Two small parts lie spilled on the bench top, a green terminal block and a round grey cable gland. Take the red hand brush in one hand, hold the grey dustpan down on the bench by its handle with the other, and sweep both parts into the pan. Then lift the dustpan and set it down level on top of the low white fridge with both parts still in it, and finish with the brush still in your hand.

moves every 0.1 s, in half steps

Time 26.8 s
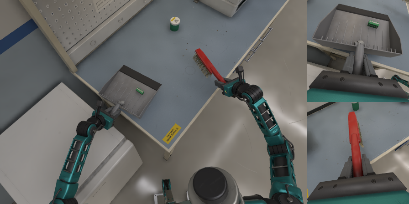C566 R582719374468568566590500544026e638721288 L452730338536567565587500451026e420701233

L423496437500470497500
L424496439502470499500
L422496439500470500500e509338456
L414496439500468500500e521382462
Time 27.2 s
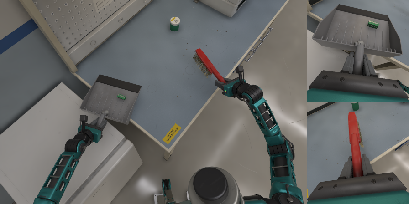C566 R582719374468568566590500544026e638721288 L435730324521567571596499473026e417668218

L409494438501466502500e524418459
L409498438501466502500
L413500440500466500500
R500498500 L413502440500466500500
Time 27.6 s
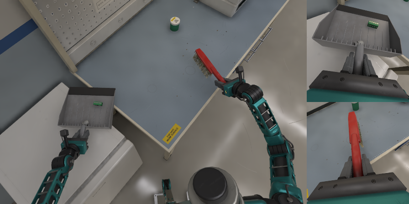C566 R582719374468568566590500544026e638721288 L415730311501568573600499499026e422653210

L412502439500466500500
L413502437500466500500
L414504439501466502500
L418508441501468502500
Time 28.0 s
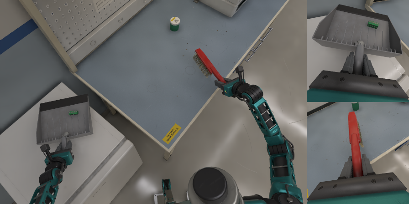C566 R582719374468568566590500544026e638721289 L396731297481568571597500526026e426648204

L429528448497472500500
L444546459496478498500
L468560477496488498500
L487560492496496498500
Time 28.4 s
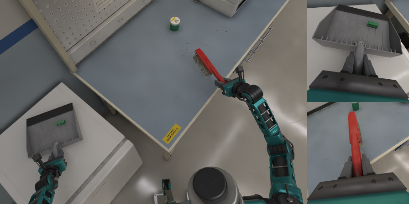C566 R582719374468568566590500544026e638721288 L386742289473572565592499539026e425650207

L497548500497498500500
L501528502498500501500
L502512499
hold
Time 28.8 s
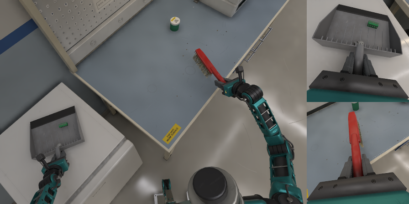C566 R582719374468568566590500544026e638721288 L386748289473573563592500539026e423653211

hold
L501498502504500502500
hold
hold
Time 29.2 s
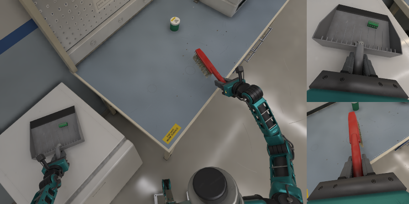C566 R582719374468568566590500544026e638721288 L386748289473573563592500539026e422653211

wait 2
L501496502
hold
L501496502
hold
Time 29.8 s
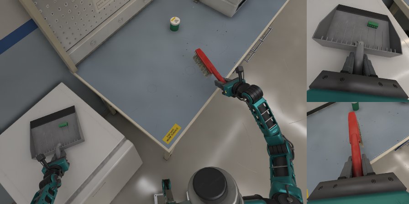C566 R582719374468568566590500544026e638721288 L386748289473573563592500539026e422653211

hold
hold
L500502500
L500506500
L500510500
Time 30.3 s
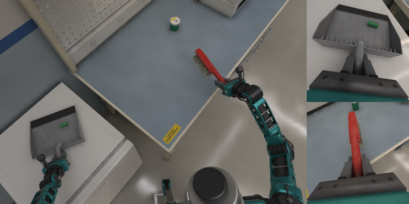C566 R582719374468568566590500544026e638721288 L386749289473573563592500539026e422653211

L500508500
R500500500500500500500 L500498500
hold
L500498500
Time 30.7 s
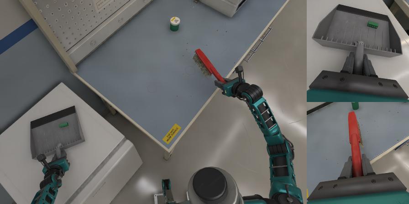C566 R582719374468569565590500544026e638721289 L386749290473573563592500539026e422654211

hold
hold
hold
L501498502499500498500
L501496502496500498500
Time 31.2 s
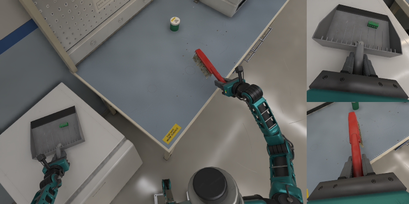C566 R582719374468568566590500544026e638721289 L386749290474573563592500539026e422653212

hold
hold
hold
L501498502500500500534
